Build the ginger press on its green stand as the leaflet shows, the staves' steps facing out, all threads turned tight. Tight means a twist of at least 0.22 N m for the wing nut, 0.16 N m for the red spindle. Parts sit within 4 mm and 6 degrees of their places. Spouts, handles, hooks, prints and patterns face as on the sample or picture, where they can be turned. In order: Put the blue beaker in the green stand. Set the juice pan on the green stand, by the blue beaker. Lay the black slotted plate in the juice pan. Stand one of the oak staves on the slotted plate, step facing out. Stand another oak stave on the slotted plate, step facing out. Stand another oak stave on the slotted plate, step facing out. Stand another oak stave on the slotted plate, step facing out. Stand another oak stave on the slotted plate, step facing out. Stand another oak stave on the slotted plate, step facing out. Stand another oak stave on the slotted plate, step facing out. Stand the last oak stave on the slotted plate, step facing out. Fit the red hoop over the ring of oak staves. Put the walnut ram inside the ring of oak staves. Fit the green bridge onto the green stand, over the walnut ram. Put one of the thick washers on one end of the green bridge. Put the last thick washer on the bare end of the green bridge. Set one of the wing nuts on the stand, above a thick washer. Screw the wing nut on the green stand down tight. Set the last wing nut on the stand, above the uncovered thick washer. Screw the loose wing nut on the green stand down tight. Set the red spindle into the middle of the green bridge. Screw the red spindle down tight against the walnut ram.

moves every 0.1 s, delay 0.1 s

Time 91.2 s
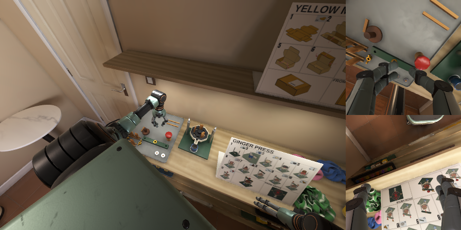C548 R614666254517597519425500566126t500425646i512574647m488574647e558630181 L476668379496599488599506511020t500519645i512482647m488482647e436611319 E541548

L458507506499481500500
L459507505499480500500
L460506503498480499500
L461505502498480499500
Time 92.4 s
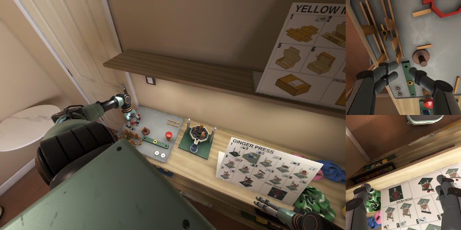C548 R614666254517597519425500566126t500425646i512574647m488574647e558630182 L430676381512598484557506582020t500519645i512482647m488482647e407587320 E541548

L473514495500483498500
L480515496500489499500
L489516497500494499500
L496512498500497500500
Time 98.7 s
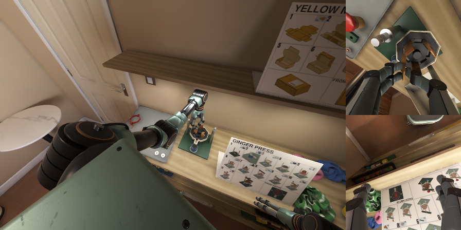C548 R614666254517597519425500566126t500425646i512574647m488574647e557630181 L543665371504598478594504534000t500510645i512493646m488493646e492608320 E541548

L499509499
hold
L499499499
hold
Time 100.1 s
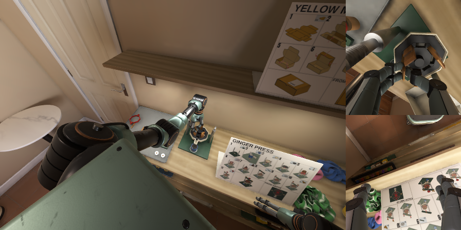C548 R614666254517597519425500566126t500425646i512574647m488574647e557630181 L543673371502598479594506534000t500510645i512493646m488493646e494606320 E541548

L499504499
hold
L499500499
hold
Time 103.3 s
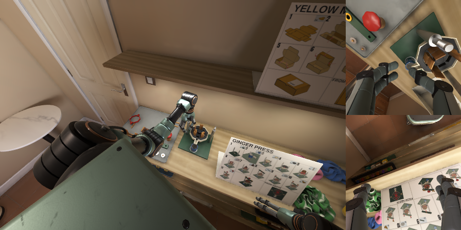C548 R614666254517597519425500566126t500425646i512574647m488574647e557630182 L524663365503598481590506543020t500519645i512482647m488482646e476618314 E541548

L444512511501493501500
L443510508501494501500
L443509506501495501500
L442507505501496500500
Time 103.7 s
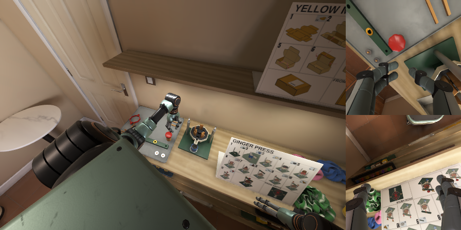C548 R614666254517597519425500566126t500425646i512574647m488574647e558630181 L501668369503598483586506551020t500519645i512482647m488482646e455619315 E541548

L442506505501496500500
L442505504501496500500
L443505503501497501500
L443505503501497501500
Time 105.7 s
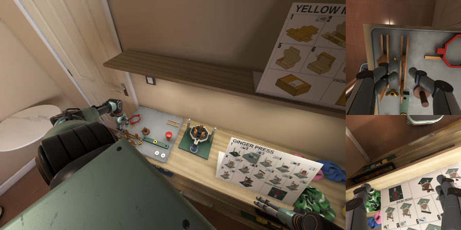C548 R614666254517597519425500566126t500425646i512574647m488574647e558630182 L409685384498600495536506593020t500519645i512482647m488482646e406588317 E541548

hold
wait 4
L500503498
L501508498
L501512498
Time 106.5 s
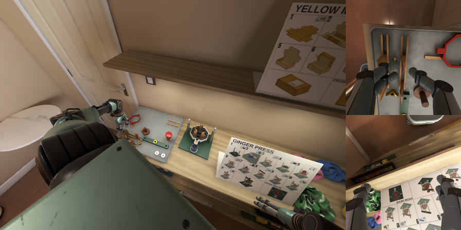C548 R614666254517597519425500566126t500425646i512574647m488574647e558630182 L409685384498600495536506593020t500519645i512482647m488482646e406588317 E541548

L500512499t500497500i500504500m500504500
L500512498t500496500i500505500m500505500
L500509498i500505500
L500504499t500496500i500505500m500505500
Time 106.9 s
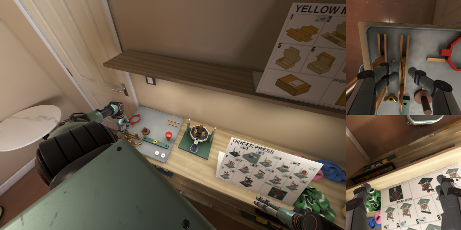C548 R614666254517597519425500566126t500425646i512574647m488574647e558630182 L409691384498600495536506593016t500517645i512484647m488484647e410594317 E541548

Lt500496500i500505500m500505500
Li500505500m500505500
Lt500496501i500505500m500505500
Lt500496501i500505500m500505500
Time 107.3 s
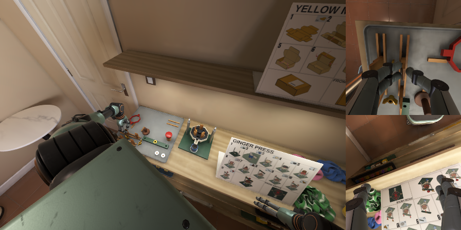C548 R614666254517597519425500566126t500425646i512574647m488574647e558630182 L409692384498600495536506593006t500513645i512490647m488490647e411595317 E541548

Lt500501500i500503500m500503500
Lt500493496i500506497m500506497
Lt500485492i500512494m500511494
L500497498t500478488i500515492m500515492
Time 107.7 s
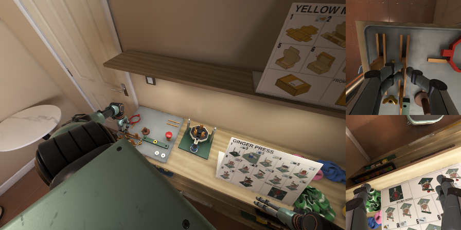C548 R614666254517597519425500566126t500425646i512574647m488574647e558630182 L409692384498600495536506593003t500513646i512493647m488493647e411595317 E541548

L500490498m500514493
L501482499500501500500
L506474499500505500500t500480490i500515493
L512469499500510500500
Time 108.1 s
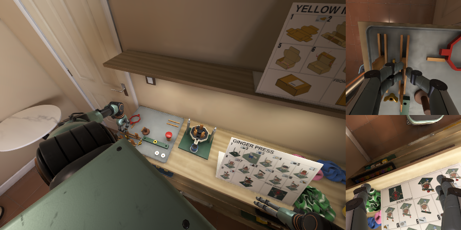C548 R614666254517597519425500566126t500425646i512574647m488574647e558630182 L409689384498600495537506593000t500511645i512493646m488493646e409592317 E541548

L519472499500515500500
L523478500500519499500
L525482500500521499500
L524485500500520499500
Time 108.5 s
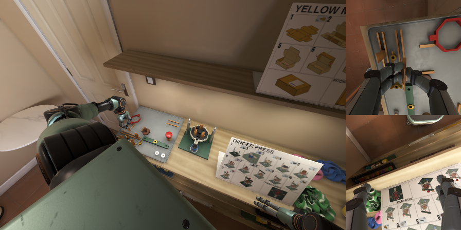C548 R614666254517597519425500566126t500425646i512574647m488574647e558630182 L416679384497600496555505584000t500511645i512493646m488493646e403582319 E541548

L524488499500520500500
L524489499500520500500
L526490498500521499500
L527490497500520499500
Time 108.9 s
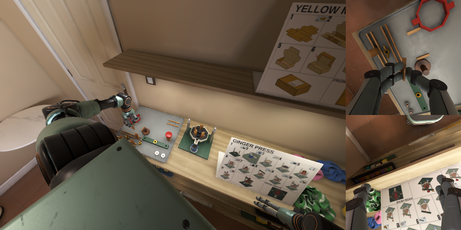C548 R614666254517597519425500566126t500425646i512574647m488574647e558630182 L426674385496600497576505564000t500511645i512493646m488493646e403580320 E541548

L529491495501520499500
L531492494501520500500
L532493492500520500500
L534493491500520499500
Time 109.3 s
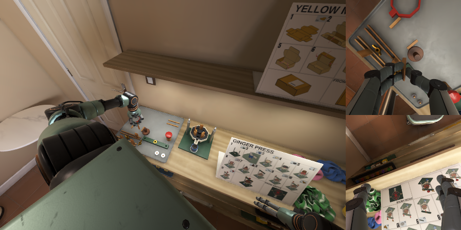C548 R614666254517597519425500566126t500425646i512574647m488574647e558630182 L438671384496600498592504540000t500511645i512493646m488493646e404583320 E541548

L536493489500520499500
L536493488500520499500
L537494487500520500500
L538495486500520500500
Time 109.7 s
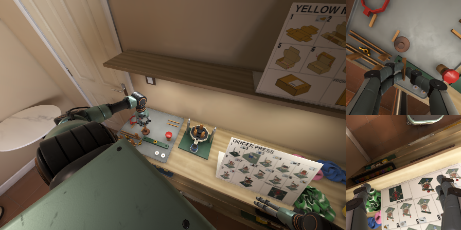C548 R614666254517597519425500566126t500425646i512574647m488574647e558630182 L452668380496600499599504512000t500511645i512493646m488493646e408590318 E541548

L540495485500520500500
L541495484500520499500
L541495483500520499500
L542495483500520500500
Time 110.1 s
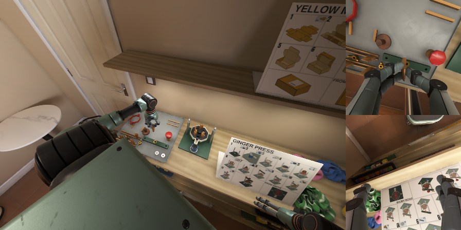C548 R614666254517597519425500566126t500425646i512574647m488574647e558630182 L469667375497600500598503483000t500511645i512493646m488493646e417603316 E541548

L544495483500521500500
L544495484500520500500
L545494486500520500500
L546492487500520499500
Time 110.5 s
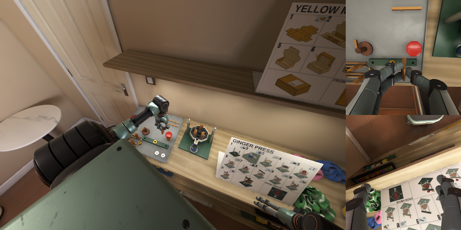C548 R614666254517597519425500566126t500425646i512574647m488574647e558630182 L486665368497600501589503455000t500511645i512493646m488493646e433616311 E541548

L546491490500520499500
L548490492500520500500
L550488495500520500500
L552486498500520500500
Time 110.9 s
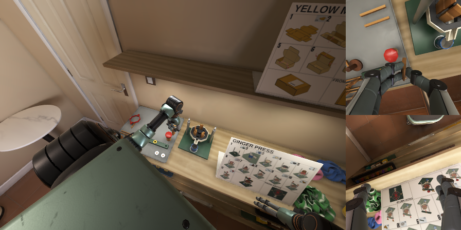C548 R614666254517597519425500566126t500425646i512574647m488574647e558630182 L506662364498600501573502431000t500511645i512493646m488493646e455624307 E541548

L553484505500519500500
L553482511500518499500
L552483518501516499500
L548488523501514500500
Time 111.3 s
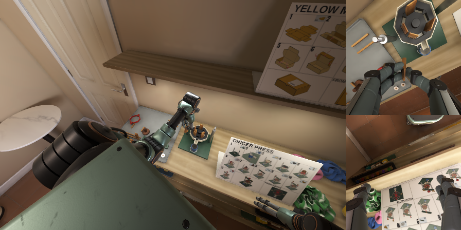C548 R614666254517597519425500566126t500425646i512574647m488574647e557630182 L528656366499600501551502414000t500510645i512493646m488493646e479621308 E541548

L541496528500511500500
L532503530500507499500
L520508526501504499500
L510510519
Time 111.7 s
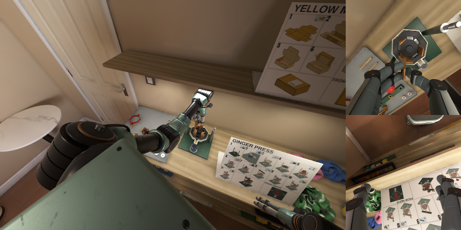C548 R614666254517597519425500566126t500425646i512574647m488574647e557630182 L546654377499600501537502407000t500510645i512493646m488493646e495609317 E541548

L503515509
L499519502
L498523499
L499523499
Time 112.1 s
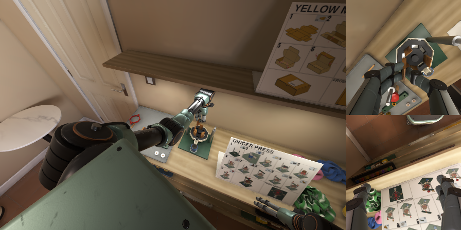C548 R614666254517597519425500566126t500425646i512574647m488574647e557630181 L549660382499600502535502406000t500510645i512493646m488493646e498604320 E541548

L499520500
L499516499
L499509499
hold
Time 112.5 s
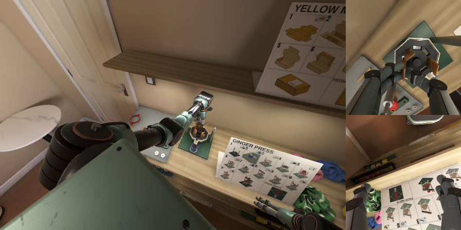C548 R614666254517597519425500566126t500425646i512574647m488574647e557630181 L549669383499600502535502406000t500510645i512493646m488493646e498604320 E541548

L499499499
hold
hold
L499501499501500501500
L499503499502499501500
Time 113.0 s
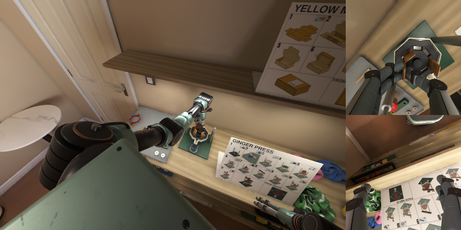C548 R614666254517597519425500566126t500425646i512574647m488574647e557630181 L549670383499600502535502407000t500510645i512493646m488493646e498604320 E541548

L500504498502499501500
L499505499
L499505499
L499505499
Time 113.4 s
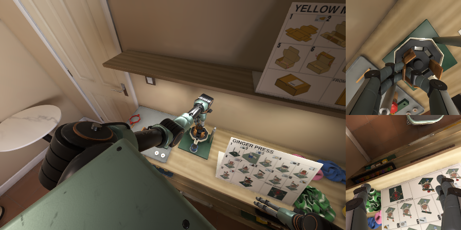C548 R614666254517597519425500566126t500425646i512574647m488574647e557630181 L549672382498600504536505407000t500510645i512493646m488493646e499604319 E541548

L499505499
L499505499
L499503499
hold
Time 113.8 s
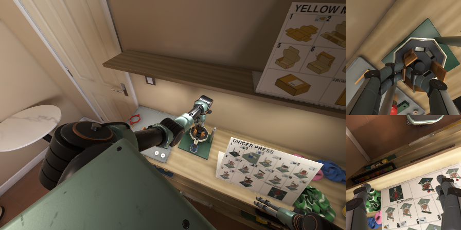C548 R614666254517597519425500566126t500425646i512574647m488574647e557630181 L549674383498600505536505407000t500510645i512493646m488493646e499603320 E541548

hold
hold
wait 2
L498500499
hold
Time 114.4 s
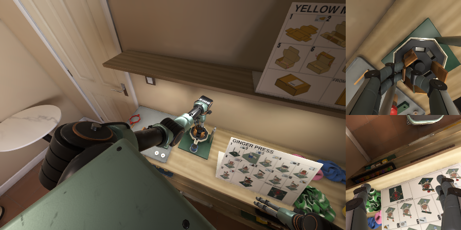C548 R614666254517597519425500566126t500425646i512574647m488574647e557630181 L549675383498600505536505407000t500510645i512493646m488493646e499603320 E541548

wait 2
Lt500489495i500509496m500508497
Lt500499500i500501500m500501500
Lt500501500i500499500m500499500
Lt500502500i500497500m500497500
Lt500503500i500496500m500496500
Lt500503500
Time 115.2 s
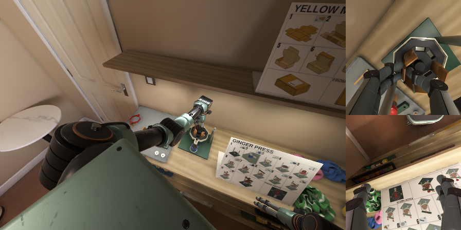C548 R614666254517597519425500566126t500425646i512574647m488574647e557630182 L549675383498600504536505407004t500513645i512491647m488491647e499604320 E541548

Li500497500m500497500
Lt500501500i500496500m500497500
L499498499m500497500
hold
L499495499
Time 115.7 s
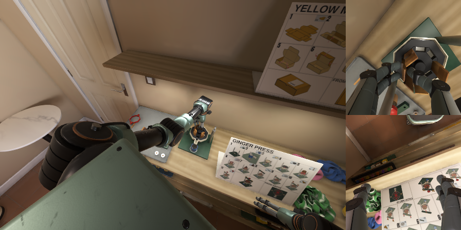C548 R614666254517597519425500566126t500425646i512574647m488574647e557630181 L549675383498600504536505407012t500515645i512486647m488487647e499604320 E541548

L499488499t500501500m500499500
L499481498t500504500i500496500m500496500
L498478496
L495478491i500497500
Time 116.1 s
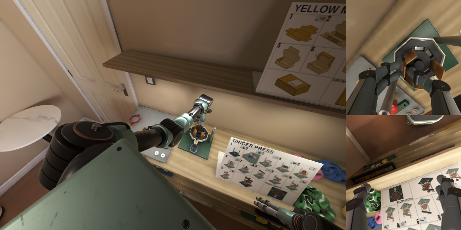C548 R614666254517597519425500566126t500425646i512574647m488574647e557630181 L549671383498600505536505407014t500516645i512485647m488485647e498604319 E541548

L491477484
L485475476500498500500
L477474468500496500500
L468479465500493501500
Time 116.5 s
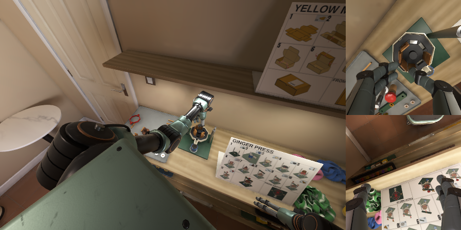C548 R614666254517597519425500566126t500425646i512574647m488574647e557630181 L545662377498600505537505407020t500519645i512482647m488482647e494611314 E541548

L460491466499490501500
L454504470499487502500
L449516476498484502500
L449522486498483502500
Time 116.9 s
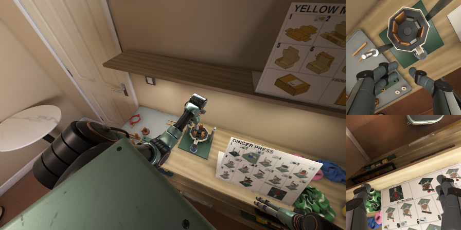C548 R614666254517597519425500566126t500425646i512574647m488574647e557630182 L530658363497600505549506413020t500519645i512482647m488482647e482622303 E541548

L446523493498481502500
L448518500499481501500
L449515505499480501500
L450512508498480501500
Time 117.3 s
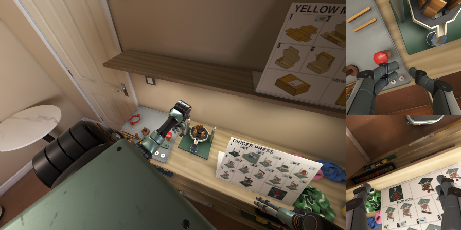C548 R614666254517597519425500566126t500425646i512574647m488574647e558630182 L509666360494600501570505429020t500519645i512482647m488482647e461626301 E541548

L451510511498480501500
L452509513499480501500
L452508515499480501500
L453506516498480501500
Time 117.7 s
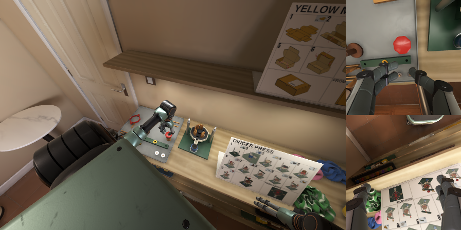C548 R614666254517597519425500566126t500425646i512574647m488574647e558630182 L489671364493600497587505451020t500519645i512482647m488482647e440621307 E541548

L454505517498480501500
L455505516499480500500
L456505515499480500500
L457504513498480500500
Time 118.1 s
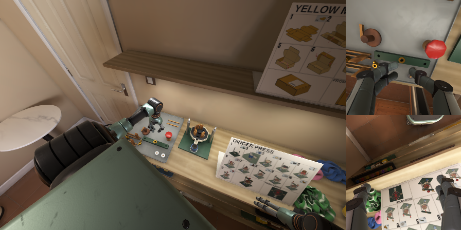C548 R614666254517597519425500566126t500425646i512574647m488574647e558630182 L470674371493599493597505478020t500519645i512482647m488482647e424610313 E541548

L459504511498480500500
L461504509499481500500
L461503507499480500500
L463503504499481500500
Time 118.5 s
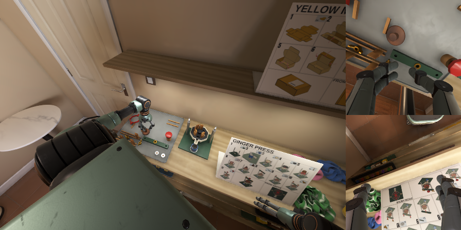C548 R614666254517597519425500566126t500425646i512574647m488574647e558630182 L453676376496599488600505507020t500519645i512482647m488482647e415600317 E541548

L464502502498480500500
L465502501498480500500
L466502499499480500500
L468502497499480500500
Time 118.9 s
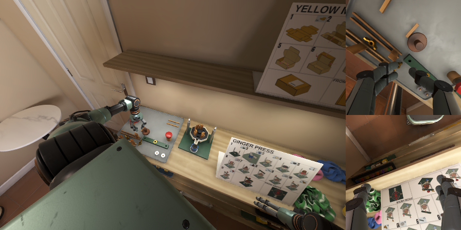C548 R614666254517597519425500566126t500425646i512574647m488574647e558630182 L438678378500599485594505535020t500519645i512482647m488482647e409592318 E541548

L470502495499481499500
L470502493499481499500
L470501491498480499500
L471501490498480499500
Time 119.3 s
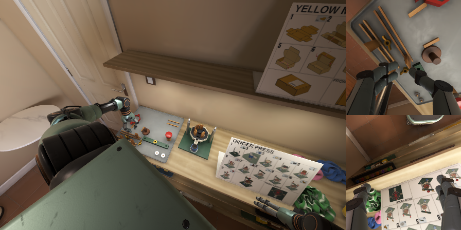C548 R614666254517597519425500566126t500425646i512574647m488574647e558630182 L425679377505599484580505559020t500519645i512482647m488482647e404584318 E541548

L472502490499480499500
L472502490499480499500
L473502490499480499500
L474503490499481498500
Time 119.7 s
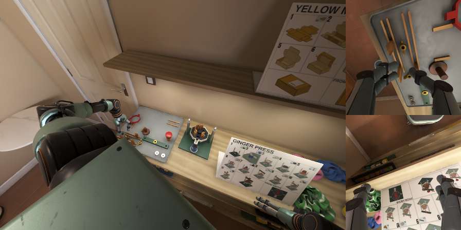C548 R614666254517597519425500566126t500425646i512574647m488574647e558630182 L413681373511598484560506580020t500519645i512482647m488482647e400577318 E541548

L477505491500484499500
L483506493500488499500
L490507495500493500500
L496507497500497500500
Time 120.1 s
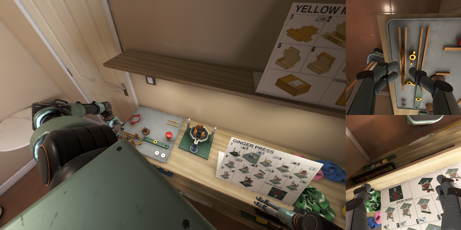C548 R614666254517597519425500566126t500425646i512574647m488574647e558630182 L404683371517598487540505591020t500519645i512482647m488482647e399576316 E541548

L499504498500499500500
hold
hold
hold
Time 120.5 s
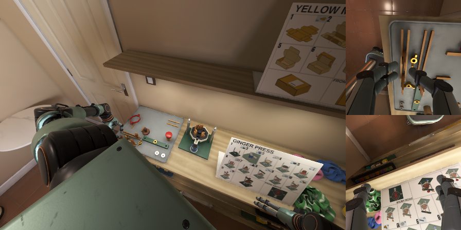C548 R614666254517597519425500566126t500425646i512574647m488574647e558630182 L403685370517598487538505592020t500519645i512482647m488482647e399579315 E541548

hold
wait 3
L500503499
L500508499
L501511499
